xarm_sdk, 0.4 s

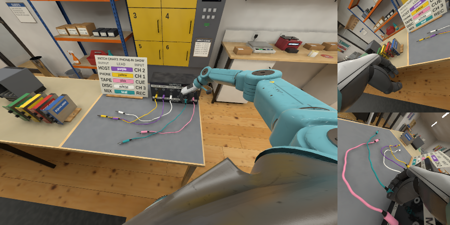R 552 -400 932, 3 -2 -100, 51 86 0, 7, tips 15 35 124, 23 58 125, 6 57 125. L 428 398 1123, 0 0 -100, -100 0 0, 24, tips 15 -28 124, 24 -67 126, 7 -66 125. Base. Head -28 48. Camera 110 -37 1450, 59 -31 -75, -47 -88 0
right.set_servo_cartesian([552.2, -400.5, 932.0, -179.9, 2.4, 149.2])
right.set_gripper_position(64)
right.move_thumb(14.7, 35.5, 123.8)
right.move_index(23.1, 58.2, 124.9)
right.move_middle(6.0, 57.3, 125.1)
left.set_servo_cartesian([428.0, 398.4, 1122.6, 179.8, 0.1, -90.0])
left.set_gripper_position(210)
left.move_thumb(15.2, -27.7, 124.3)
left.move_index(23.7, -66.7, 125.7)
left.move_middle(6.8, -66.2, 125.2)
base.move(0.0, 0.0, 0.0)
head.move(-28.0, 48.4)

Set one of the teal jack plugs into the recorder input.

right.set_servo_cartesian([554.5, -402.2, 932.9, -179.9, 2.4, 149.1])
right.set_gripper_position(0)
right.move_thumb(15.9, 57.9, 114.9)
right.move_index(21.3, 47.1, 120.7)
right.move_middle(5.4, 45.4, 119.3)
left.set_servo_cartesian([427.8, 398.4, 1122.7, 179.9, 0.1, -90.0])
left.set_gripper_position(213)
left.move_thumb(15.3, -27.4, 124.4)
left.move_index(23.8, -66.8, 125.5)
left.move_middle(6.9, -66.3, 125.3)
base.move(0.1, 0.0, 0.0)
